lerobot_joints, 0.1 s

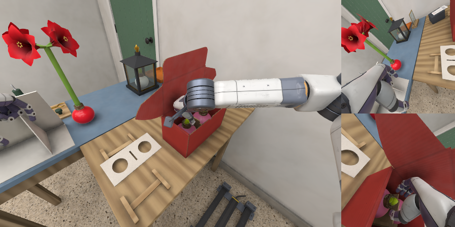R joints 104 36 -98 119 58 -78 51, 534 -96 932, 19 -32 -93, 87 50 1, 51, tips 15 14 124, 21 79 126, 4 80 125, -13 80 121, -28 81 109. L joints 13 80 26 125 86 -94 26, 410 391 1036, 1 0 -100, -100 10 -1, 48, tips 15 -3 124, 15 -88 123, 6 -44 74, -10 -40 66, -21 -39 60. Torso joints 576. Base. Head -4 40. Camera 135 -6 1297, 77 -5 -64, -6 -100 0
{"right_j1.pos": 104.3, "right_j2.pos": 36.4, "right_j3.pos": -98.3, "right_j4.pos": 119.4, "right_j5.pos": 57.5, "right_j6.pos": -77.8, "right_j7.pos": 51.0, "right_grip.pos": 53, "right_thumb_x.pos": 14.8, "right_thumb_y.pos": 13.9, "right_thumb_z.pos": 124.4, "right_index_x.pos": 21.3, "right_index_y.pos": 79.4, "right_index_z.pos": 125.8, "right_middle_x.pos": 3.6, "right_middle_y.pos": 79.8, "right_middle_z.pos": 125.3, "right_ring_x.pos": -12.6, "right_ring_y.pos": 79.6, "right_ring_z.pos": 121.2, "right_little_x.pos": -27.8, "right_little_y.pos": 81.3, "right_little_z.pos": 109.0, "left_j1.pos": 13.0, "left_j2.pos": 80.2, "left_j3.pos": 25.8, "left_j4.pos": 125.0, "left_j5.pos": 86.4, "left_j6.pos": -94.1, "left_j7.pos": 26.4, "left_grip.pos": 50, "left_thumb_x.pos": 15.3, "left_thumb_y.pos": -2.6, "left_thumb_z.pos": 124.0, "left_index_x.pos": 15.2, "left_index_y.pos": -87.9, "left_index_z.pos": 123.2, "left_middle_x.pos": 6.2, "left_middle_y.pos": -43.6, "left_middle_z.pos": 74.2, "left_ring_x.pos": -10.1, "left_ring_y.pos": -39.8, "left_ring_z.pos": 66.2, "left_little_x.pos": -21.0, "left_little_y.pos": -38.8, "left_little_z.pos": 59.8, "t1.pos": 575.6, "forward.pos": 0.0, "left.pos": 0.0, "turn_left.pos": 0.0, "pan.pos": -3.6, "tilt.pos": 40.0}

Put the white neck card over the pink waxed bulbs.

{"right_j1.pos": 108.6, "right_j2.pos": 37.7, "right_j3.pos": -95.5, "right_j4.pos": 117.8, "right_j5.pos": 64.7, "right_j6.pos": -78.5, "right_j7.pos": 49.0, "right_grip.pos": 53, "right_thumb_x.pos": 14.9, "right_thumb_y.pos": 13.6, "right_thumb_z.pos": 124.4, "right_index_x.pos": 21.3, "right_index_y.pos": 79.6, "right_index_z.pos": 125.8, "right_middle_x.pos": 3.6, "right_middle_y.pos": 80.1, "right_middle_z.pos": 125.3, "right_ring_x.pos": -12.6, "right_ring_y.pos": 79.8, "right_ring_z.pos": 122.1, "right_little_x.pos": -27.7, "right_little_y.pos": 81.5, "right_little_z.pos": 108.9, "left_j1.pos": 10.6, "left_j2.pos": 74.7, "left_j3.pos": 24.0, "left_j4.pos": 129.9, "left_j5.pos": 84.7, "left_j6.pos": -91.4, "left_j7.pos": 22.0, "left_grip.pos": 33, "left_thumb_x.pos": 16.3, "left_thumb_y.pos": -15.6, "left_thumb_z.pos": 107.0, "left_index_x.pos": 16.2, "left_index_y.pos": -76.9, "left_index_z.pos": 107.2, "left_middle_x.pos": 6.3, "left_middle_y.pos": -43.5, "left_middle_z.pos": 74.8, "left_ring_x.pos": -10.2, "left_ring_y.pos": -39.9, "left_ring_z.pos": 66.0, "left_little_x.pos": -20.6, "left_little_y.pos": -38.9, "left_little_z.pos": 59.7, "t1.pos": 575.4, "forward.pos": -0.1, "left.pos": 0.1, "turn_left.pos": 0.0, "pan.pos": -3.5, "tilt.pos": 39.8}
